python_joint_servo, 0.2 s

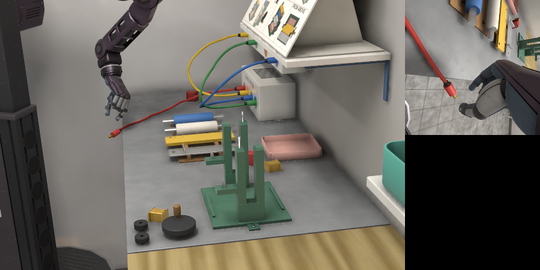R joints 9 88 -87 138 37 -78 161, 46 -332 879, -37 30 -88, -20 -95 -24, 16, tips 13 19 105, 13 59 105, 5 37 62, -8 34 56, -18 33 50. Torso joints 776. Base. Camera -1516 -1297 1447, 86 37 -34, 38 -92 -5
arm.servo_j([0.165, 1.539, -1.519, 2.409, 0.645, -1.354, 2.813])
arm.gripper.move(0.016)
arm.move_thumb(0.013, 0.019, 0.105)
arm.move_index(0.013, 0.059, 0.105)
arm.move_middle(0.005, 0.037, 0.062)
arm.move_ring(-0.008, 0.034, 0.056)
arm.move_little(-0.018, 0.033, 0.050)
torso.move(0.776)
base.move(0.000, 0.000, 0.000)

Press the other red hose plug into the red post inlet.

arm.servo_j([0.167, 1.537, -1.517, 2.408, 0.648, -1.356, 2.811])
arm.move_index(0.012, 0.059, 0.105)
arm.move_ring(-0.008, 0.034, 0.055)
arm.move_little(-0.017, 0.033, 0.050)
